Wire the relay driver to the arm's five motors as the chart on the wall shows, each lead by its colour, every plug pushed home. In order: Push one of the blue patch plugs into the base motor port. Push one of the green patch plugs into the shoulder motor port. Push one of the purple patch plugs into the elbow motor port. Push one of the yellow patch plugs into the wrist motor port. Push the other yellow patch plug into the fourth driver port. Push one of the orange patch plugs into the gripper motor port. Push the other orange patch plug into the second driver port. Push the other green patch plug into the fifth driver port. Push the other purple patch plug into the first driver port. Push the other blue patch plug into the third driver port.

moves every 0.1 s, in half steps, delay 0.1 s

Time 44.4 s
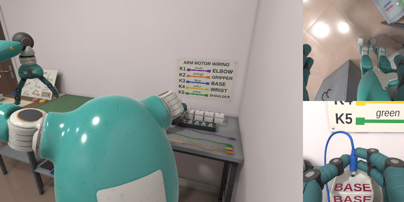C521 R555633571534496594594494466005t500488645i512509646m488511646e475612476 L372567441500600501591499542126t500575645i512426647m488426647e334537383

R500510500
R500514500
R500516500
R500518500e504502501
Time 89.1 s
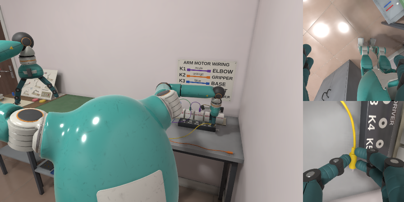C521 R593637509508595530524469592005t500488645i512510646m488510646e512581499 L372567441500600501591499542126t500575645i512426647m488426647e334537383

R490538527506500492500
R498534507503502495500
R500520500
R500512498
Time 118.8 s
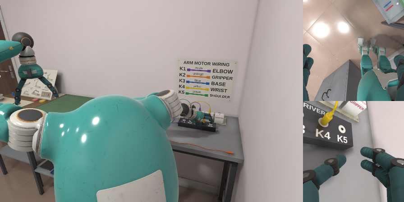C521 R588635504575558533566429476022t500480645i512519647m488519646e469592483 L372567441500600501591499542126t500575645i512426647m488426647e334537383

R515492470469494516500e541446541
R517494467470488520500
R518494465472484521500
R518494465476480520500
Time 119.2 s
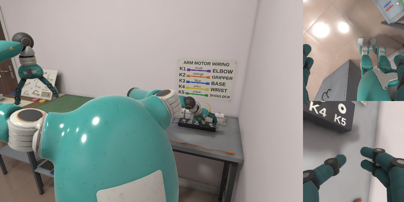C521 R591634496564573524576435497022t500480645i512519647m488519646e480583491 L372567441500600501591499542126t500575645i512426647m488426647e334537383

R518496463480478521500
R516498463482476521500
R517498461484472520500
R516500463486472520500
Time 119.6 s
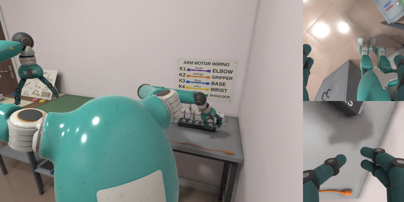C521 R594633488548585523583448520022t500480645i512519647m488519646e495582497 L372567441500600501591499542126t500575645i512426647m488426647e334537383

R517500461486472520500
R517502461486470518500
R517502461486470518500
R517502459488470517500
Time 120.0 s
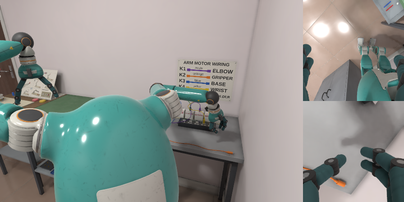C521 R597634480531593521582463543022t500480645i512519647m488519646e512581499 L372567441500600501591499542126t500575645i512426647m488426647e334537383

R516504457487470515500
R516506455487468515500
R516508457487468514500
R516508457487468514500
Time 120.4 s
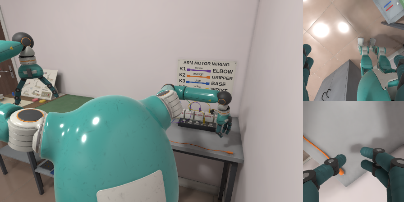C521 R600635471518597518574475562022t500480645i512519647m488519646e524583499 L372567441500600501591499542126t500575645i512426647m488426647e334537383

R514510455486468512500
R514514457486468510500
R515516459486468510500
R512520464485468508500
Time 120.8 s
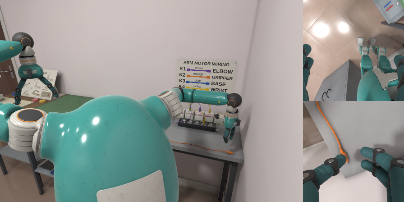C521 R604638460505599509556490582022t500480645i512519647m488519646e538587495 L372567441500600501591499542126t500575645i512426647m488426647e334537383

R510526473485470508500
R504532484487474505500
R502534491492482502500
R501522496496490501500
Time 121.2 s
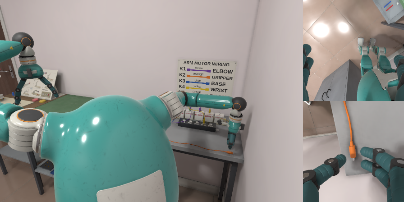C521 R605644456500600501540500592022t500480645i512519647m488519646e540593493 L372567441500600501591499542126t500575645i512426647m488426647e334537383

R500508500
hold
R500500500
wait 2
R500518500500498498500
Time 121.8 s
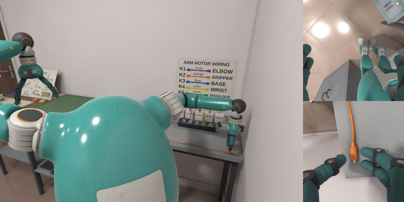C521 R605646456500600500538500592022t500480645i512519647m488519646e540594493 L372567441500600501591499542126t500575645i512426647m488426647e334537383

R500534500500496498500
R503534505
R504524509
R501520506
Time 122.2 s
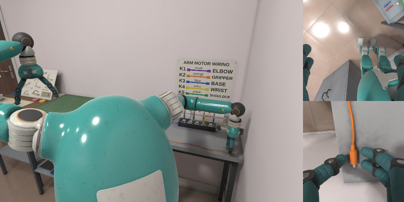C521 R605651457500600500537500593022t500480645i512519647m488519646e539597492 L372567441500600501591499542126t500575645i512426647m488426647e334537383

R500516500
R500510498
hold
hold
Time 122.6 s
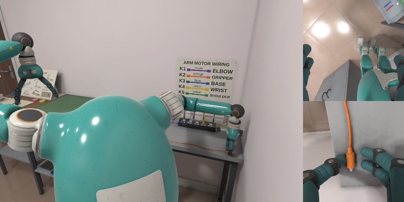C521 R605653457501600500537500593022t500480645i512519646m488519646e539597492 L372567441500600501591499542126t500575645i512426647m488426647e334537383

R500502498
R500496498e502490501
R499494496
R497498495
R495506495
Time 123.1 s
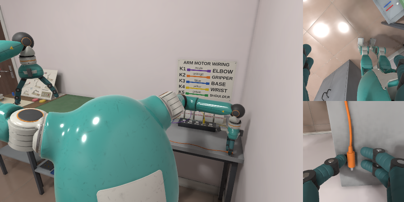C521 R605652456501600500537500593022t500480645i512519647m488519646e539596492 L372567441500600501591499542126t500575645i512426647m488426647e334537383

R498512499
hold
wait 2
Rt500504500i500495500m500496500
hold
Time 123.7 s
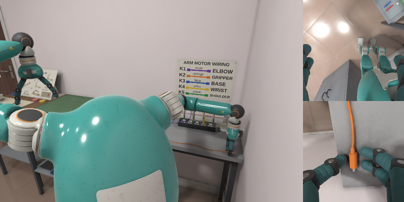C521 R605653456501600500537500593021t500480645i512518647m488519646e539596492 L372567441500600501591499542126t500575645i512426647m488426647e334537383

Rt500505500m500496500
Rt500505500i500495500m500496500
Ri500496500m500496500
Rt500505500i500495500m500496500
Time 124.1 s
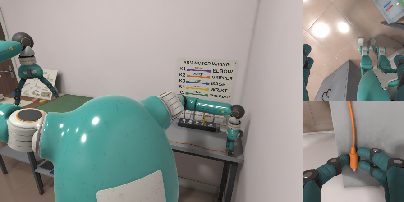C521 R605653456501600500537500593011t500485645i512513646m488514646e539596492 L372567441500600501591499542126t500575645i512426647m488426647e334537383

Rt500505500i500495500m500496500
Rt500499500i500501500m500499500
Rt500509496i500494497m500494497
Rt500518491i500487494m500487494
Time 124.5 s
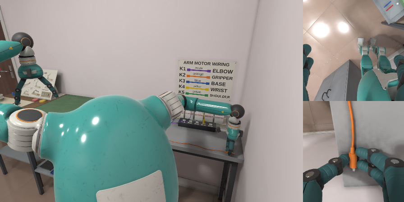C521 R605653456501600499537500593009t500485645i512511646m488512646e539596492 L372567441500600501591499542126t500575645i512426647m488426647e334537383

Rt500525486i500481491m500482491
Rt500523488m500483493
Rm500484493
hold
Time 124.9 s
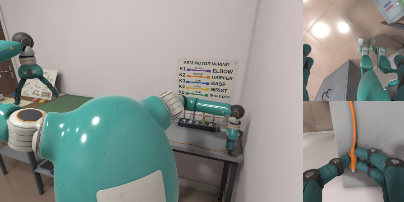C521 R605653456501600500537500593005t500488644i512510645m488510645e539596492 L372567441500600501591499542126t500575645i512426647m488426647e334537383

hold
R499476504
R498448511501500498500
R492434535504502493500t500519490i500484493m500486493
R485436565508502490500t500515493i500488495m500489495
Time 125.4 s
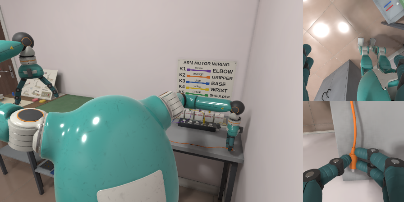C521 R604644459503600501537498593005t500488644i512510646m488510645e537592494 L373567441500600501591499542126t500575645i512426647m488426647e334537383

R478450588512500491500t500516493i500487495m500488495
R477464598517496492500t500515494i500488495m500489496
R477474600521494493500
R477476600523492494500t500515493
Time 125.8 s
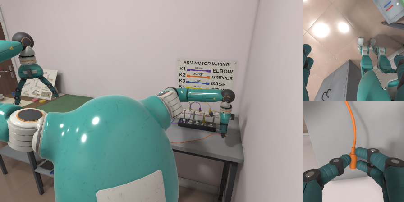C521 R599636480509599513535485593005t500488645i512510646m488511646e524586498 L372567441500600501591499542126t500575645i512426647m488426647e334537383

R477478600523492494500
R475482601523492494500
R475484601520492497500
R478486596516494496500
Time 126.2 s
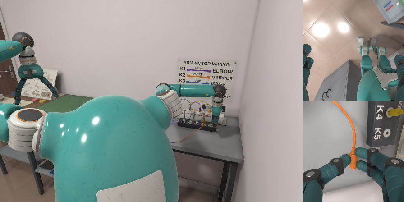C521 R594631502511595529528469591005t500488645i512510646m488511646e514581500 L372567441500600501591499542126t500575645i512426647m488426647e334537383

R482492577509496496500
R487500555505500497500
R493502531
hold
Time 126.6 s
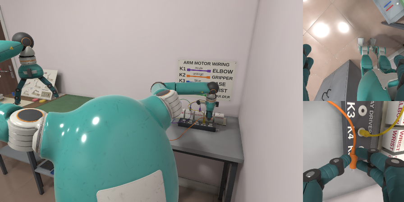C521 R591630515513593533527464589005t500488645i512510646m488511646e509580499 L372567441500600501591499542126t500575645i512426647m488426647e334537383

hold
hold
hold
R500520500500498500500e500504500
R500540498e500514498
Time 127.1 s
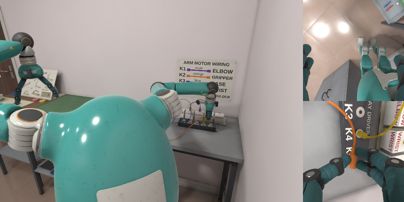C521 R591632515512593534526464590005t500488645i512510646m488511646e509580499 L372567441500600501591499542126t500575645i512426647m488426647e334537383

R501548498500498500500
R501548498500498498500
R500540498
R500526500
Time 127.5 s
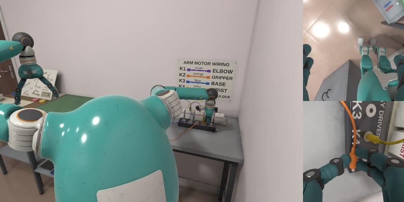C521 R591642514513593534525464590005t500488645i512510646m488511646e509585498 L372567441500600501591499542126t500575645i512426647m488426647e334537383

R500518500
R500514500
R498510500
hold
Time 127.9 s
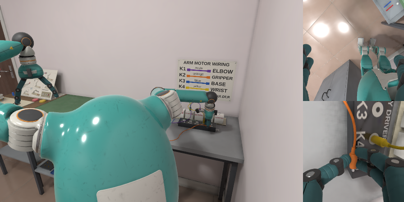C521 R591644514513593534525464590005t500488645i512510646m488511646e509587498 L372567441500600501591499542126t500575645i512426647m488426647e334537383

Rt500517491i500486493m500487494
Rt500520490i500484493m500485493
Rt500519490
Rt500514493i500488495m500489495
Rt500510496i500491497m500492497
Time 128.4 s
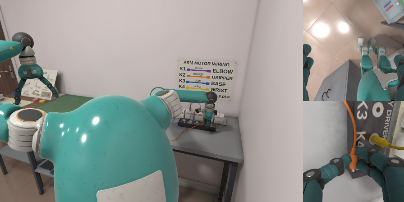C521 R591644514513593534525464590005t500488644i512510646m488511646e509587498 L372567441500600501591499542126t500575645i512426647m488426647e334537383

R500506502t500508497i500493498m500494498
R501510504t500506498i500494498m500495498
R501514504t500505498i500495498m500496498
R501516504t500504498i500496498
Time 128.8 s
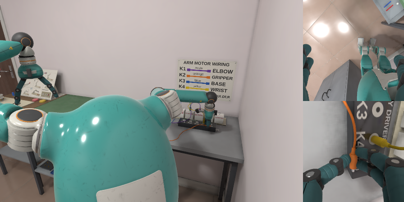C521 R591645515513593534525464590007t500488645i512511646m488512646e509587498 L372567441500600501591499542126t500575645i512426647m488426647e334537383

R501516504t500503499m500497499
Rt500502500i500496499
hold
hold
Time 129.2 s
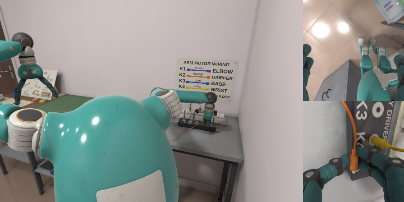C521 R591645515513593534525463590008t500487645i512511646m488512646e509588498 L372567441500600501591499542126t500575645i512426647m488426647e334537383

hold
R500504500t500508497i500492498m500492498
R500496502t500517492i500486494m500486494
R500480502500504502500t500522488i500481492m500481492
R502464500503512503500t500520490i500484493m500484493
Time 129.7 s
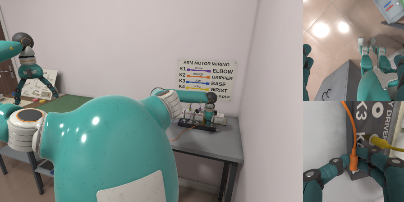C521 R591645515513593534525464590006t500487645i512510646m488511646e509587498 L372567441500600501591499542126t500575645i512426647m488426647e334537383

R504460499507524502500t500516492i500488495m500488495
R505466503509532502500e491466504
R507472504509534504500e489466505
R510474506511534503500
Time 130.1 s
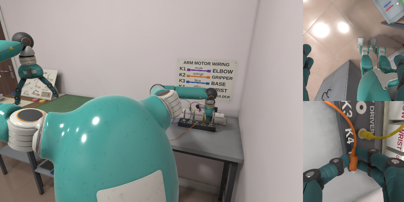C521 R592637516517592536542460581006t500488645i512510646m488511646e507580499 L372567441500600501591499542126t500575645i512426647m488426647e334537383

R512476505511534502500
R512476507512534499500
R515478509514534497500
R515478509514534497500
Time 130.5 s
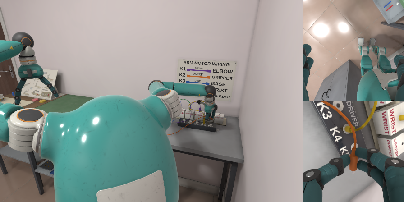C521 R595631517526588539561454564006t500488645i512510646m488511646e505576499 L372567441500600501591499542126t500575645i512426647m488426647e334537383

R515480509516534496500
R517480510517532496500
R517482512517532496500
R515484513517530494500
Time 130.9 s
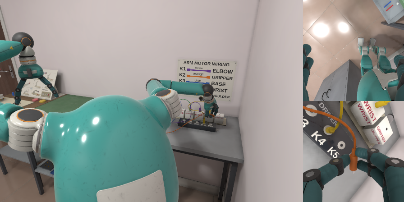C521 R599627519538583542573446541006t500488645i512510646m488511646e501574499 L372567441500600501591499542126t500575645i512426647m488426647e334537383

R515486513518530491500e481494497
R517486512520530491500
R518488514523528492500
R518490516523526492500
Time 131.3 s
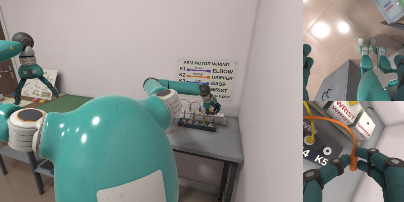C521 R603623522551574543576437516006t500488645i512510646m488511646e498574498 L372567441500600501591499542126t500575645i512426647m488426647e334537383

R519492518524526490500
R519492518526524489500
R517494519529520491500
R519496520531518490500
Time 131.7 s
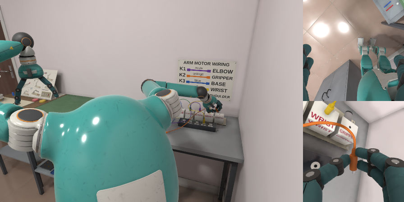C521 R607621526564562546573432490006t500488645i512510646m488511646e495577498 L372567441500600501591499542126t500575645i512426647m488426647e334537383

R520498522533514492500
R520500524534510494500
R520502522536504495500
R518504522536500497500
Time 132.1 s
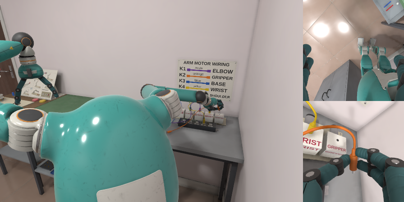C521 R611620531571546553568435467006t500488645i512510646m488511646e496586496 L372567441500600501591499542126t500575645i512426647m488426647e334537383

R518506522537496499500
R516508523535492502500e527548493
R515510521534488504500t500517492i500487495m500487495
R515508519534486506500t500516492i500488495m500488495
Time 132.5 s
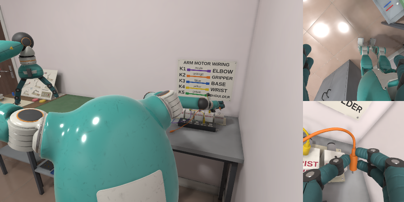C521 R614622536568531566570446453006t500488645i512510646m488511646e501597495 L372567441500600501591499542126t500575645i512426647m488426647e334538383

R514508517533484508500
R513510518531482511500
R513512518530482511500
R513512518530482511500
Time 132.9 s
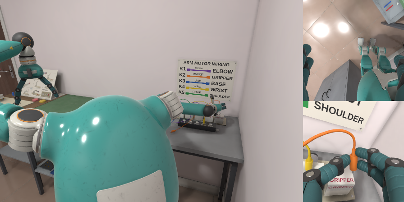C521 R617623541557518580579463452006t500488645i512510646m488511646e510604493 L372567441500600501591499542126t500575645i512426647m488426647e334537383

R510512516528480514500e550516492
R510514514527480516500
R510512514527480516500e551526483
R510516514525480517500e547542474
